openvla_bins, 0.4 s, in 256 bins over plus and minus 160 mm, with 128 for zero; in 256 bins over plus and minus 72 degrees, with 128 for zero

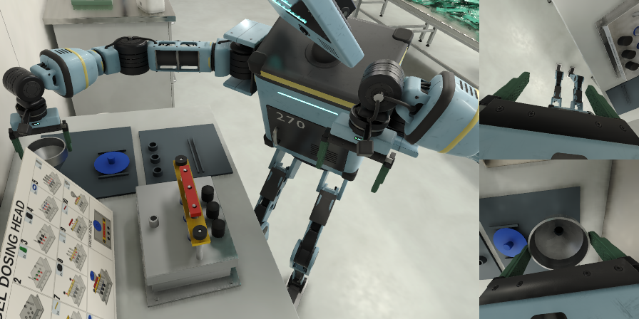R -546 -25 1009, -8 76 64, -91 20 -36, 110. L 225 29 745, -8 75 66, -85 -39 34, 110. Base. Camera 1612, 8 -75 -65

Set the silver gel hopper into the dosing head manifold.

128 125 125 128 128 128 218 128 128 128 128 128 128 255 128 128 128
